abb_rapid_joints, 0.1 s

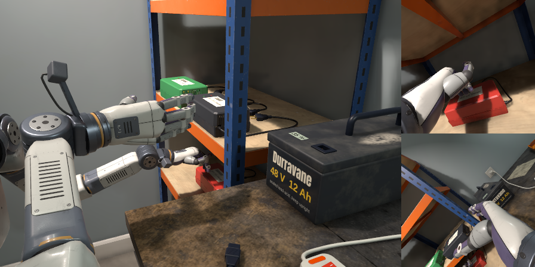R joints 90 30 -69 135 -162 75 -17, 472 63 509, 37 93 0, 93 -37 3, 96, tips 15 -12 123, 21 106 124, 4 106 125, -13 107 122, -28 104 102. L joints 5 32 16 98 21 -36 21, 617 503 116, 62 4 -78, -72 -37 -59, 0, tips 55 -91 68, 21 -56 125, 4 -56 125, -13 -59 122, -28 -69 109. Torso joints 343. Base. Camera 476 -560 679, 11 93 -36, 99 -12 -1
T_ROB_R: MoveAbsJ [90.1,30.2,-68.5,134.7,-161.6,75.4,-16.6], vmax, fine, tool0;
T_ROB_R: g_MoveTo 96.0;
T_ROB_R: Set_thumb [14.9,-12.0,123.1];
T_ROB_R: Set_index [21.1,105.6,124.2];
T_ROB_R: Set_middle [3.9,106.3,125.3];
T_ROB_R: Set_ring [-12.6,106.7,121.6];
T_ROB_R: Set_little [-28.1,104.4,102.2];
T_ROB_L: MoveAbsJ [5.3,31.7,15.7,97.6,21.5,-36.1,21.4], vmax, fine, tool0;
T_ROB_L: g_MoveTo 0.0;
T_ROB_L: Set_thumb [55.2,-90.5,68.3];
T_ROB_L: Set_index [21.1,-56.0,125.2];
T_ROB_L: Set_middle [3.9,-55.7,125.2];
T_ROB_L: Set_ring [-12.9,-58.7,121.9];
T_ROB_L: Set_little [-27.8,-68.7,109.3];
Set_torso [343.2];
Set_base [0.0,0.0,0.0];

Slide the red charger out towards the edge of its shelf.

T_ROB_R: MoveAbsJ [90.0,30.3,-68.6,134.7,-161.7,75.3,-16.6], vmax, fine, tool0;
T_ROB_L: MoveAbsJ [14.8,33.8,10.4,83.3,23.9,-29.4,18.4], vmax, fine, tool0;
T_ROB_L: Set_thumb [54.2,-90.5,68.6];
T_ROB_L: Set_middle [3.9,-55.5,125.1];
T_ROB_L: Set_ring [-13.0,-58.6,121.9];
T_ROB_L: Set_little [-28.2,-68.6,109.4];
Set_base [0.1,0.0,0.0];
